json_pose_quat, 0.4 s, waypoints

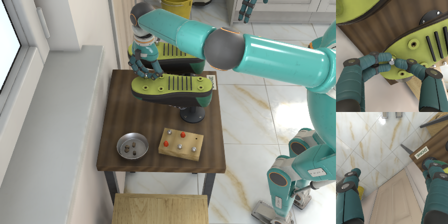R 420 -16 260, 0 0 -100, 0 100 0, 126, tips 0 -75 146, 12 74 147, -12 74 147. L 548 416 164, 0 0 -100, -99 -11 0, 5, tips 0 13 130, 12 -8 132, -12 -9 131. Base. Camera -38 994 971, 41 -48 -77, -76 -65 1
{"right": {"position": [0.420, -0.016, 0.260], "rotation": [0.001, 0.000, -1.000, 0.000], "gripper": 0.126, "thumb": [0.000, -0.075, 0.146], "index": [0.012, 0.074, 0.147], "middle": [-0.012, 0.074, 0.147]}, "left": {"position": [0.548, 0.416, 0.164], "rotation": [0.002, -0.744, 0.668, 0.001], "gripper": 0.005, "thumb": [0.000, 0.013, 0.130], "index": [0.012, -0.008, 0.132], "middle": [-0.012, -0.009, 0.131]}, "base": [0.000, 0.000, 0.000]}

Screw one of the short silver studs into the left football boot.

{"left": {"rotation": [0.002, -0.744, 0.668, 0.002], "thumb": [0.000, 0.014, 0.130], "index": [0.012, -0.009, 0.132], "middle": [-0.012, -0.010, 0.131]}}
